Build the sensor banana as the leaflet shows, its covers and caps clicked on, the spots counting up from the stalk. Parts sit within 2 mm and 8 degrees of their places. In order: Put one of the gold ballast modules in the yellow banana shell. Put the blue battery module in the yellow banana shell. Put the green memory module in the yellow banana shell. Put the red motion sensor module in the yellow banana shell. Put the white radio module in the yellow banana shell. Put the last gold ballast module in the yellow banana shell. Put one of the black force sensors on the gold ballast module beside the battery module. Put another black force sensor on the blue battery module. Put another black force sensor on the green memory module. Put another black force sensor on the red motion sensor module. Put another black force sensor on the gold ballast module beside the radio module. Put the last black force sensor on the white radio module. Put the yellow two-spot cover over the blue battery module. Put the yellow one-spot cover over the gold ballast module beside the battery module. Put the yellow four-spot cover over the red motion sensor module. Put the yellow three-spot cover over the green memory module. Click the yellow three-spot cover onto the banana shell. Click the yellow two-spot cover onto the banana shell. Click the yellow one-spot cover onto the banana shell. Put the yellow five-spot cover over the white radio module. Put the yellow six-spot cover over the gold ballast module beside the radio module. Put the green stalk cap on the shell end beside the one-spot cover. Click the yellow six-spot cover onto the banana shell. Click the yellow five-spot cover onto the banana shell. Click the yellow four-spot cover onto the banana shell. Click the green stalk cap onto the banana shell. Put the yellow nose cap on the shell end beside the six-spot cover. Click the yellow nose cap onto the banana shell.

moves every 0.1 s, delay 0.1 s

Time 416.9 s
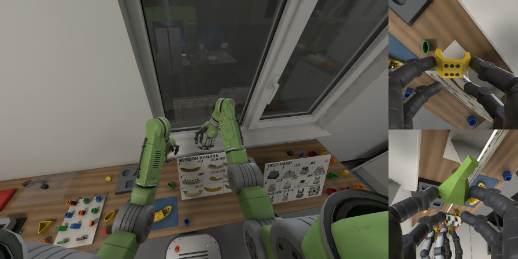C546 R510644358459589483547505412036t518476646i518527647m482517645r482482645e542607293 L468649344503599516558486580038t519526647i518472646m482478646r482523645e453619264

B503549495
B503545496
B503540497
B502536497
B502531497
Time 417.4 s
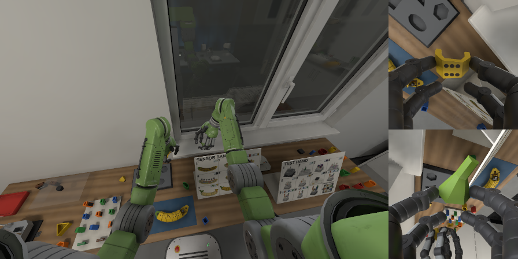C546 R510644358459590483547505412036t518476646i518527647m482517645r482482645e543607294 L468649344503599516558486580038t519526647i518472646m482478646r482523645e455619264

B502526498
B501520498
B500515499
B500510499
hold
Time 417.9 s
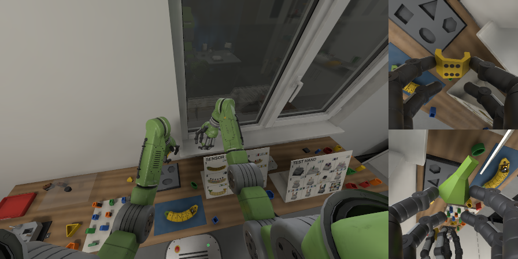C546 R510644358459590483547505412036t518476646i518527647m482517645r482482645e544607294 L468649344503599516558486580038t519526647i518472646m482478646r482523645e456619264

hold
hold
L504504495499497500500
L505511491498493499500
L507517486497489497500
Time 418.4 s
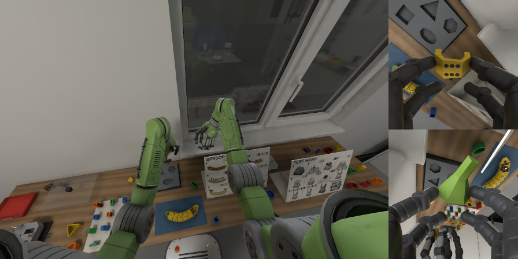C546 R510644358458589483547505412036t518476646i518527647m482517645r482482645e543607294 L468650342502599515555487583038t519526647i518472646m482478646r482523645e455620263

L510521481497486496500
L514527477496483496500
L517531474496480495500
L519534471496478495500
L520535469496476494500
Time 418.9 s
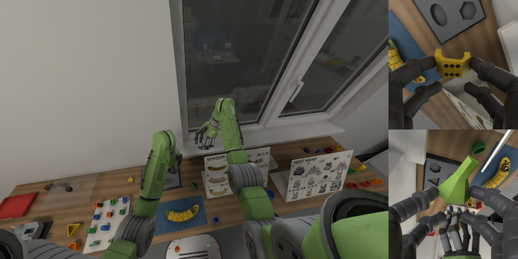C546 R510644358459589483547505412036t518476646i518527647m482517645r482482645e544607294 L476664331506599509525489596038t519526647i518472646m482478646r482523645e456631254

L521535468496476494500i500507498r500499500
L522535468497476494500i500508498m500501499
L523534467498475494500t500495499r500498500
L523534466498474494500
L523533465499474494500
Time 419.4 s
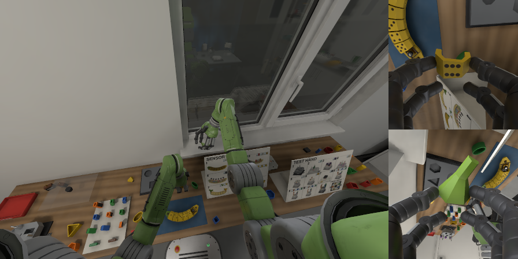C546 R510644358459589483547505412036t518476646i518527647m482517645r482482645e544607294 L488684314513599508478495598038t519526647i518472646m482479645r482521645e452641237

L524532466499475495500
L522533470499478495500
L520532474500481495500
Rt500503500i499494499 L515529480500485497500
L510525486500490498500
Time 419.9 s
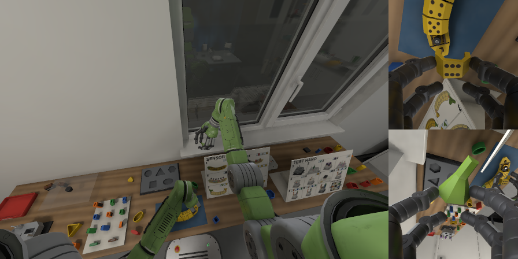C546 R510644358459589483547505412036t518475646i518527647m482517645r482482645e544607294 L500702298516598513441499580038t519526647i518472646m482479645r482521645e445644227

L505519493501494498500
L502513497
L501506498t500496499i500506499r500501500
Lm500499501r500502500
hold
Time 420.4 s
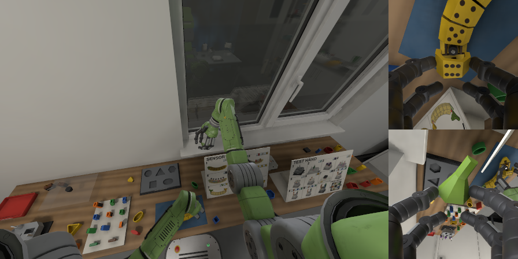C546 R510644358459589483547505412036t518475647i518527647m482517645r482482645e544607294 L503710296517598515435500576038t519526647i518472646m482479645r482521645e444644226

Rt500504499i499495499 L500500499
L500501499
L499505499500499500500
L498510499
L498512499
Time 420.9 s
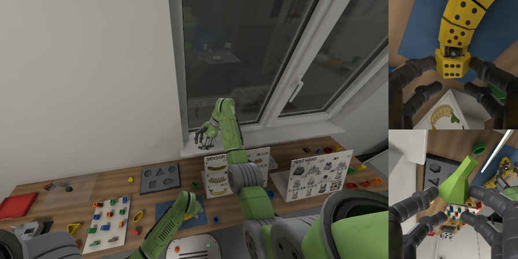C546 R510644358459589483547505412036t518475647i518527647m482517645r482482645e544607294 L502712296517598515434500575038t519526647i518472646m482478646r482523645e444645226

L499511498
L500510499
L500509499t500497499i500504499
L500505499t500499500i500502500
Lt500501500i500499500m500499500
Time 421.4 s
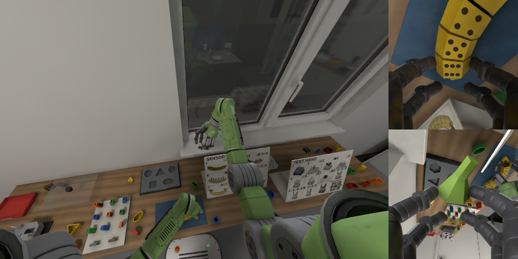C546 R510644358459589483547505412036t518475647i518527647m482517645r482482645e544607294 L502717295517598515434500575039t519526647i518472646m482478646r482523645e444645227

Lt500501500i500499500m500498500r500502500
Lt500502500i500498500m500497500r500503500
Ri499495499 Lt500503500i500497500m500497500r500504500
Ri499495499 Lt500505500i500495500m500493500r500506500
Ri499495499 Li500497500m500493501r500506501
Ri499495499 Li500499500r500505501
Ri499495499
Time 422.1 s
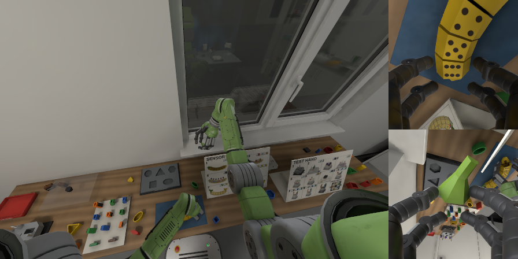C546 R510644358459589483547505412036t518475647i518527647m482517645r482482645e544607294 L502717295517598515434500575050t519532647i518467646m482470646r482530646e444645226

Ri499495499 Lm500498500r500502500
Ri499495499
Ri499495499 Lr500501500
Ri499495499
Ri499495499
Ri499495499
Ri499495499
Ri499495499
Ri499495499 L499500500
Ri499495499
Ri499495499
Ri499495499
Ri499495499
Ri499495499 L500495499
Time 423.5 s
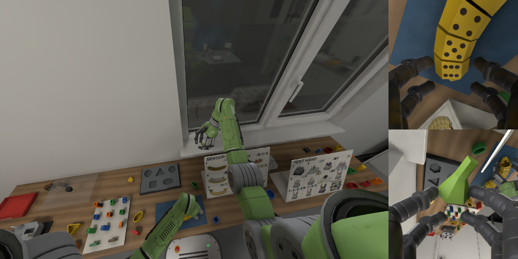C546 R510644358459589483547505412036t518475647i518527647m482517645r482482645e544607294 L502718296517598515434500575050t519533647i518467646m482467647r482532646e444645226

Ri499495499 L500488499
Ri499495499 L501483499t500494500i500505500m500505500r500495500
Ri499495499 L502482498500499500500
Ri499495499 L501486498t500494500i500505500m500505500
Ri499495499 L501494499500500500500t500494500i500505500m500505500r500496500
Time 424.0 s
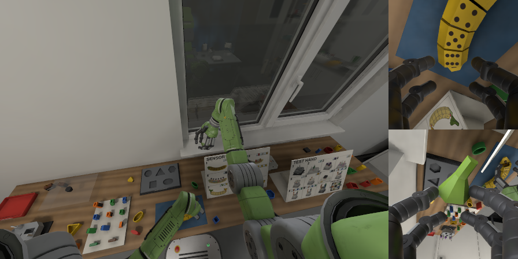C546 R510644358459589483547505412036t518475647i518527647m482517645r482482645e544607294 L502710295517597515433500575041t519527647i518471646m482471647r482528646e444644226

Ri498495499 Lt500494500i500505500m500505500r500496500
Ri498495499 Lt500494500i500504500m500505500r500496500
Ri498495499 Lt500494500i500504500m500505500r500496500
Ri498495499 Lt500494500i500504500m500505500r500496500
Ri498495499 Lt500494500i500504500m500505500r500496500
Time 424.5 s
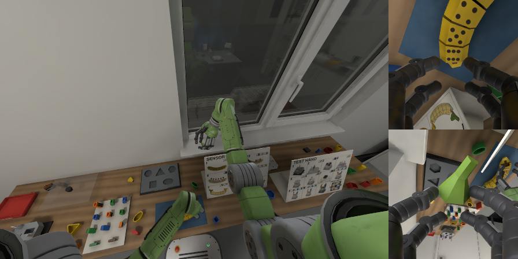C546 R510644358459589483547505412036t518475647i518527647m482517645r482482645e544607294 L503710295517597515434500575025t519518647i518477646m482478647r482523646e444644226

Ri498495499 Lt500494500i500504500m500505500r500496500
Ri498495499 Lt500494500i500504500m500505500r500496500
Ri498495499 Lt500494500i500504500m500505500r500496500
Ri498495499 Lt500494500i500504500m500505500r500496500
Ri498495499 Lt500495500i500504501m500505500r500496501
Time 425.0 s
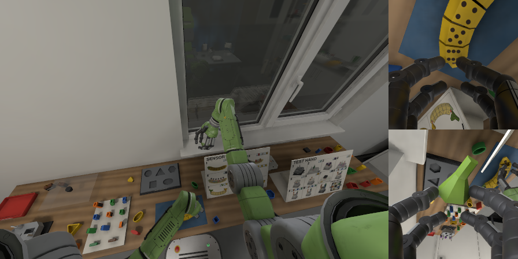C546 R510644358459589483547505412036t518475647i518527647m482517645r482482645e544607294 L503710295517597515434500575009t519509647i518483646m482486647r482517646e444644226

Ri498495499 Li500504500m500505499r500496500
Ri498495499 Li500505500m500505500r500495500
Ri498495499 L499501499i500506500m500505500r500494500
Rt500505499i498495499 L499505499i500505500m500504500r500495500
Ri498495499 L500508499i500505500m500504500r500495500
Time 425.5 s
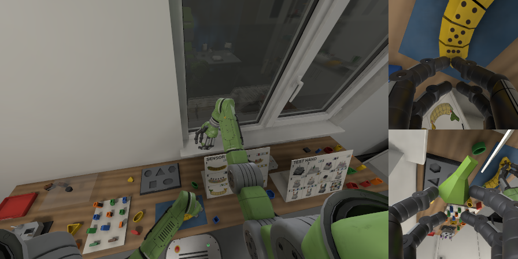C546 R510644358459589483547505412036t518475647i518527647m482517645r482482645e544607294 L502710295517597515434500575000t519505647i518490647m482493647r482510647e444644226

Ri498495499 L500508499t500499500m500501500
Rt500504499i498495499 L500511498t500493497i500510496m500509496r500490496
Ri498495499 L499514498t500484492i500522489m500521488r500479488
Ri498494499 L499515498t499477486i500531480m500531479r500470480
Ri498494499 Li500531481m500530480
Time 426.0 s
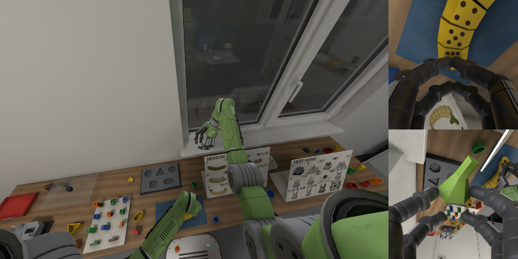C546 R510644358459589483547505412036t518476647i518528647m482517645r482482645e544608295 L503712297516597516434499575000t519503646i518493646m482496646r482506646e445645228

Ri498494499 L500509496i500530482
Ri498494499 L500501496t500480488m500529481
Ri498494499 L494496493
Ri498494499 L485493488
Ri498494499 L484496487
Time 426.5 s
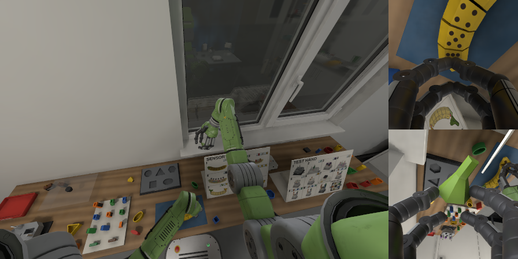C546 R510644358458589483547505412036t518476647i518528647m482517645r482482645e543607294 L500711294516598515434500575000t519502645i518493645m482496645r482506645e442644223

Ri498494498 L490505491
Ri498494498 L496511496
Ri498494499 L499512500
Ri498495499 L499514499
Ri498495499
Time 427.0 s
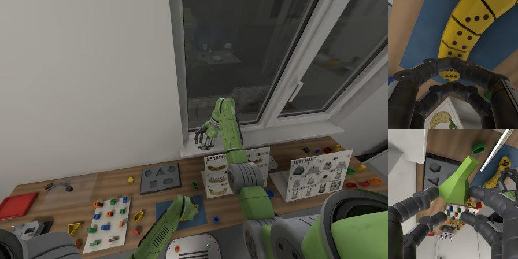C546 R510644359459589483547505412036t518476647i518528647m482517645r482482645e544607295 L497712293517597515434500575000t519502645i518493645m482496645r482506645e441644223

Ri498494499 L499508499
Ri498494499 L499500499
Ri498494499 L493495496
Ri498494499 L483493492
Ri498494499 L482497491
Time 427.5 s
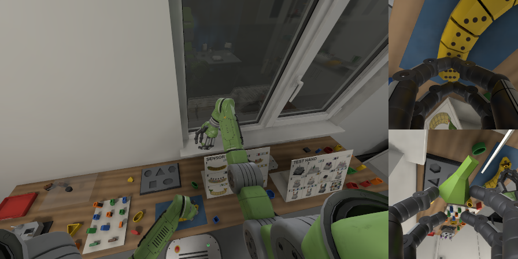C546 R510644358459589483547505412036t518476647i518528647m482517645r482482645e543607294 L495711291516598515434500575000t519502645i518493645m482496645r482506645e439643218

Ri498494499 L489505494
Ri498494499 L496510497
Ri498494499 L499511499
Ri498494499 L499513499
Ri498494498
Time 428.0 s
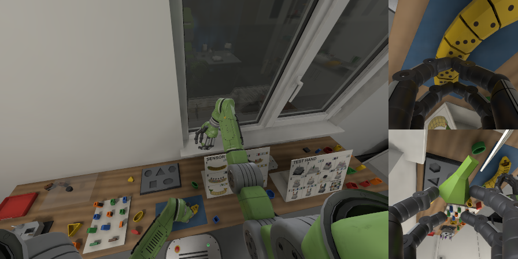C546 R510644358459589483547505412036t518476647i518528647m482517645r482482645e544607295 L491712290517597515433500575000t519502645i518493645m482496645r482506645e439642217

Ri498494498 L499509499
Ri498494499 L499504499
Ri498495499 L499496499
Ri498495499 L499488499
Ri498494499 L500483499t500484491i500526485m500524484r500476485
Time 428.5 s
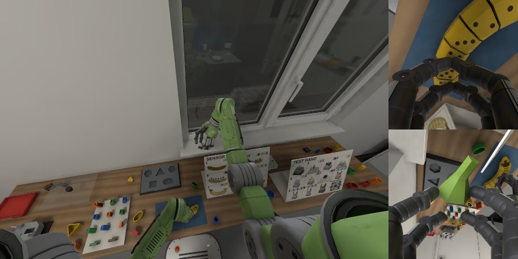C546 R510644358459589483547505412036t518476647i518528647m482517645r482482645e544607294 L490711289516598514433500575000t519502645i518493645m482496645r482506645e438642216

Ri498494499 L500485498t500503498i500506495m500504495r500496495
Ri498494499 L501490499t500518501i500482501m500479501r500519501
Ri498494499 L501495499t499530502i500473502m500471502r500528502
Ri498494499
Ri498494499
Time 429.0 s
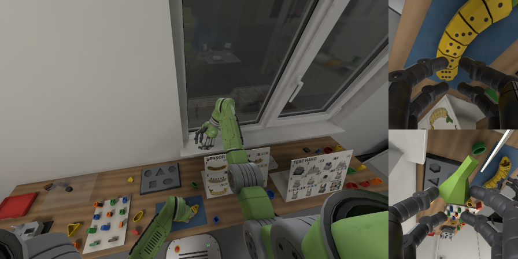C546 R510644358459589483547505412036t518476647i518528647m482517645r482482645e544607295 L491705289517597515434500575035t518526647i518475647m482476647r482525647e438641216

Ri498494499 Lm500494500
Ri498494499
R498500497500499500500i498494499 L498499501
R494503496500496500500i498494498 L493498505499500501500
R489506494500492500500i498494498 L487497510497500502500
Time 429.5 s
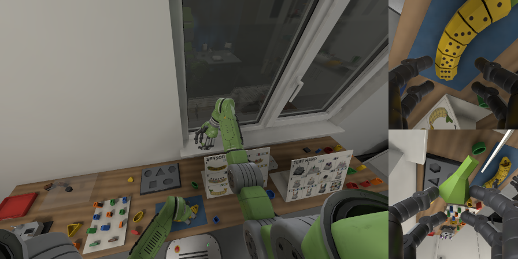C546 R509644358459589482549505413036t518476647i518528647m482517645r482482645e543607294 L490705290516598515434500575051t518534647i518467647m482466647r482534647e439642216

R484509492500489500500i498495499 L480496517497500504500
R480511490500487500500i498495499 L474495522496501505500
R478513489500485500500i498495499 L469494524495501505500
R478514487499484500500i498494499 L466494526495501506500
R478515484499483500500i498494499 L463494526495502506500
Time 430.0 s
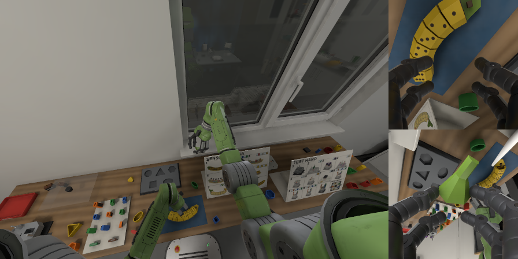C546 R499650353464589472568505427036t518476647i518528647m482517645r482482645e537606296 L476703300510599507434501575051t518534647i518467647m482466647r482534647e448643224

R480516482500483500500i498494499 L462494524495502506500
R481515482500483500500i498494499 L461494522496503506500
R483515481500482500500i498494499 L460495520497503505500
R484517479500482500500i498494499 L458496518498504504500
R486518477500482500500i498494499 L457496516498505503500
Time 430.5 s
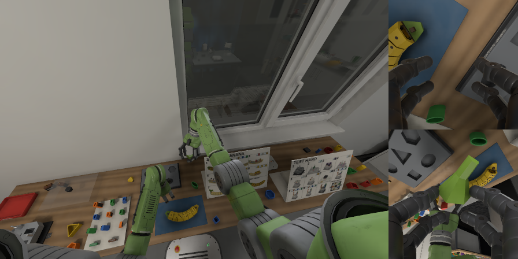C546 R489659343476589461588504454036t518476647i518528647m482517645r482482645e530607294 L455700313502600499438502579052t518534647i518467647m482466647r482534647e451642237

R487518476500482500500i498494499 L456497512499506502500
R489518475500482500500i498494499 L455498509500507502500
R491518474499482500500i498494499 L455499508500508502500
R492518473499482500500i498494499 L455499508501510501500
R493519474500482500500i498494498 L454499509501512501500
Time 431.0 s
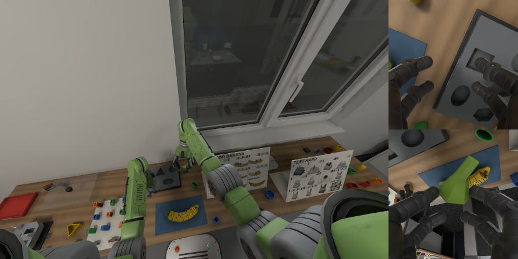C546 R483670330491589455599503486036t518476647i518528647m482517645r482482645e525609289 L430699319500600497449502586052t518534647i518467647m482466647r482534647e448641246

R492520475500482500500i498494498 L454499510501513501500
R492521475500482500500i498495499 L455498510500515501500
R492522476500482500500i498495499 L456498510500515501500
R493524477500482500500i498495499 L456498511501516501500
R493524479500482500500i498494499 L456499511501516501500
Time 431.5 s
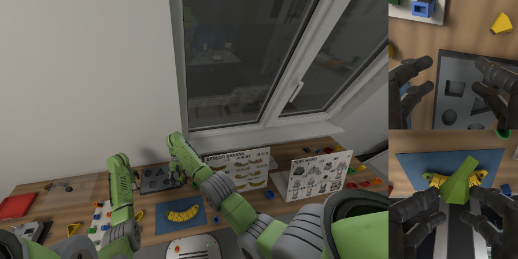C546 R479682316508589454598503521036t518476647i518528647m482517645r482482645e519613283 L405699325500600498474502596052t518534647i518466647m482466647r482534647e439637258

R493526481500482500500i498494499 L456498511501517501500
R492527483500482500500i498494499 L457498511501517501500
R492525484500482500500i498494499 L457498511501517501500
R492520484500482500500t500505499i498493499m500499500r500501500 L457498511501518501500
R493516484501482500500t500507498i498491498m500497499r500503499 L458497511501518501500
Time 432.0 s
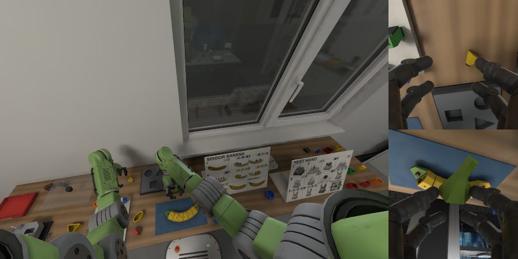C546 R475696307524588459584502554036t518476647i518528647m482517645r482482645e512616281 L381699331500600499506501600052t518534647i518466647m482466647r482534647e425630270

R493512483501483500500i498490497m500496499r500504499 L461497511501517501500
R493508482500482500500t500505499i498492498m500499500r500501500 L467497509501514501500
R494505483500482500500i498493499m500501501r500499501 L474497507501512501500
R495502482500482500500i498493499e492505487 L482498505501509501500e489489508
R495500482501482500500i498493498 L489498503501505501500e489489509
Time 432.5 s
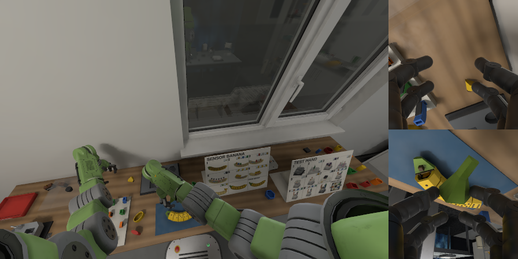C546 R472701298537588470561501579035t518476647i518528647m482515645r482484645e506617274 L362699336499600500534500594052t518534647i518466647m482466647r482534647e412620279

R495500481501483499500i498493498
R495501482500483499500t500504499i498493498m500501500r500499500 L499497500
R496504483500484499500t500503499i498494499m500502500r500498500
R495506485500485500500i499495499
R497511487500488500500i499494499
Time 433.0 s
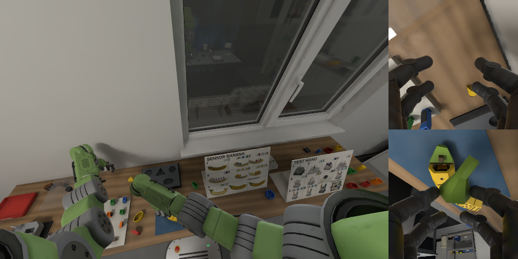C546 R468703290546587484533500595036t518476647i518528647m482517645r482483645e503617267 L359698337499600501536500593052t518534647i518466647m482466647r482534647e411618281

R498513490500491500500t500505499i499492499m500499500r500501500 L502499499500501500500
R499512494500495501500i499492499
R501508497i499493498
R501504499i499493498
R501500499i499493498
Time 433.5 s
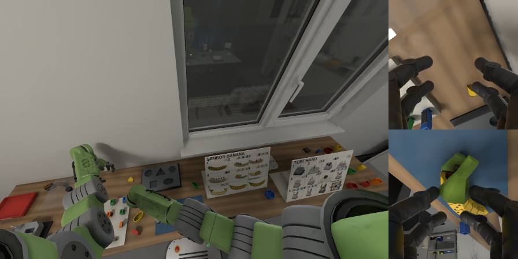C546 R467709286548587489522500598035t518476647i518527647m482516645r482483645e501619266 L360699337499600501537500593052t518534647i518466647m482466647r482534647e411618281

R501499499500500500500t500504499i499493499
Ri499494499m500501500r500499500
Ri499495499
Rt500503499i499495499m500502501r500498501
Ri499495498m500502500
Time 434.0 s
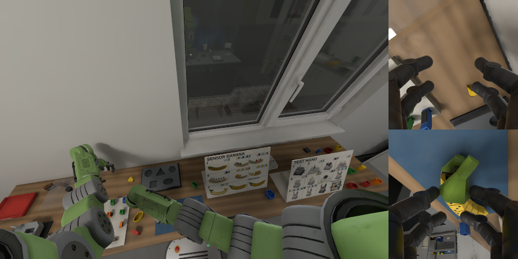C546 R467709286548587489522500598036t518476647i518528647m482517646r482482645e501619266 L360699337499600501537500593052t518534647i518466647m482466647r482534647e411618281

R502499499i499495498m500501500 L502497498
Rt500504499i499494499m500499500r500501500 L503497498
R502499499t500505499i499493499m500498500r500502499
Ri499493499
Ri499493498m500499499
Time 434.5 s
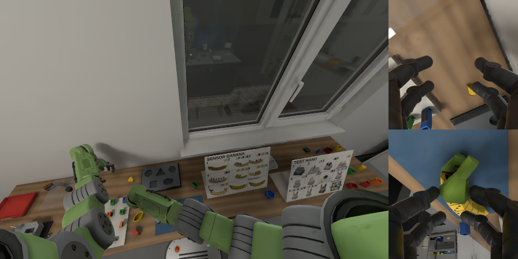C546 R467709286548587489522500598035t518476647i518528647m482516646r482483645e501619266 L360698337499600501537500593052t518534647i518466647m482466647r482534647e411618280

R501499500i499493499
R500500500t500504499i499493499
R500501500501499501500i499494498m500501500
R500505500i499494499
R501509499500500501500i499494499
R501510499i499493498
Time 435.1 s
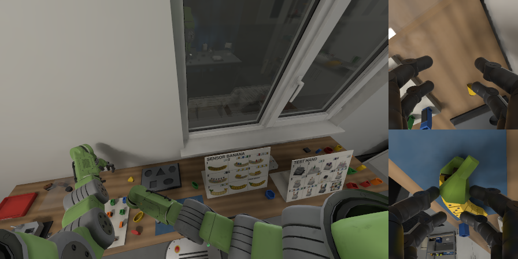C546 R467711287547588490521500598036t518476647i518528647m482517645r482483645e500620266 L360698337499600501537500593052t518534647i518466647m482466647r482534647e411618280

R501510500i499493498
R502509499i499493498
R502507499i499494499
Rt500502500i499498500
R501500499t500499500i500501500
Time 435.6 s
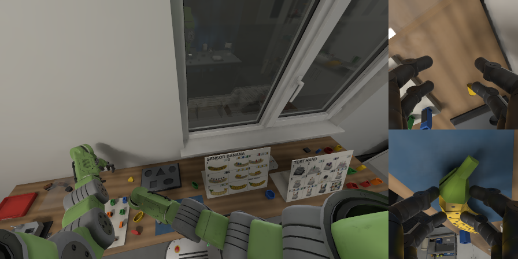C546 R467716287547588490521500598036t518476647i518528647m482517645r482483645e499621267 L360698337499600501537500593052t518534647i518466647m482466647r482534647e411618280

Rt500499500i500501500m500501500r500499500
Rt500498500i500502500m500503500r500497500
Rt500498500i500502500m500503500r500496500
Rt500496499i500505499m500506500r500494500
Rt500494500i500505500m500511501r500489501
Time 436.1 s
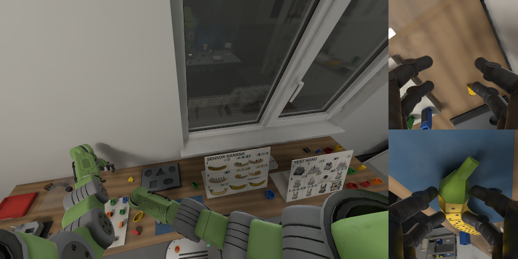C546 R467716287547588490521500598041t518473647i518530647m482519645r482480645e499621266 L360698337499600501537500593052t518534647i518466647m482466647r482534647e411618280

Rt500496500i500503500m500510501r500490501
Rt500498500i500499500m500508501
hold
hold
hold
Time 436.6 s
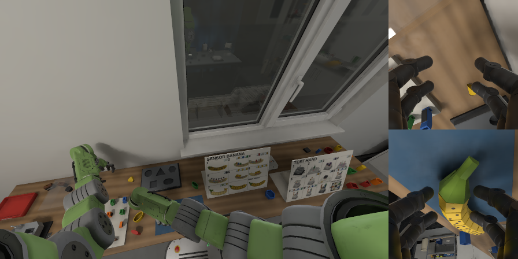C546 R467716287547588490521500598048t518469647i518532647m482531646r482470646e499621266 L360698337499600501537500593052t518534647i518466647m482466647r482534647e411618280

hold
R502491499
R501484500t500503500i500497500m500498501r500502501
R499484503t500505500i500495500m500496501r500504501
R498487504t500505500i500495500m500495500r500505500
R499492503t500505500i500494500m500494500r500506500
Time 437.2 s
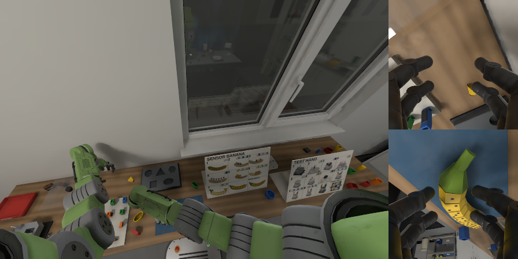C546 R466710288546588490521500598041t518472647i518529647m482529647r482472647e500619266 L360698337499600501537500593052t518534647i518466647m482466647r482534647e411618280

R500497501t500505500i500494500m500494500r500506500
Rt500505500i500495500m500494500r500505500
Rt500505500i500494500m500494500r500506500
Rt500505500i500494500m500494500r500506500
Rt500505500i500494500m500494500r500506500
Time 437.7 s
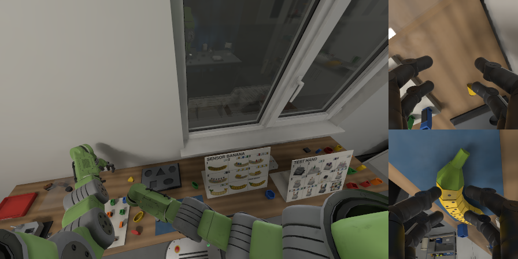C546 R466709288547588490521500598025t518480647i518521647m482520647r482480647e500619267 L360698337499600501537500593052t518534647i518466647m482466647r482534647e411618280

Rt500505500i500494500m500494500r500506500
Rt500505500i500494500m500494500r500506500
Rt500505500i500494500m500494500r500506500
Rt500505500i500494500m500494500r500506500
Rt500505500i500494500m500494500r500506500
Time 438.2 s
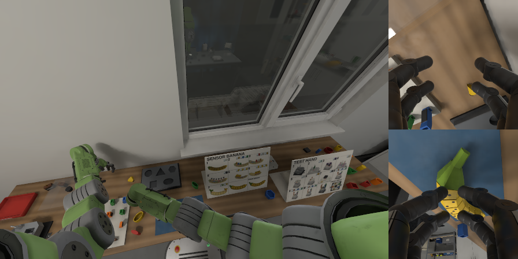C546 R466709288547588490521500598008t518488647i518512647m482511647r482489647e500619267 L360698337499600501537500593052t518534647i518466647m482466647r482534647e411618280

Rt500505500i500494500m500494500r500506500
R502503499t500505500i500495500
R502507499t500506498i500491496m500491496r500509496
R501508499t500514493i500480489m500479489r500521489
R500507500t500508496i500488494m500487494r500512494
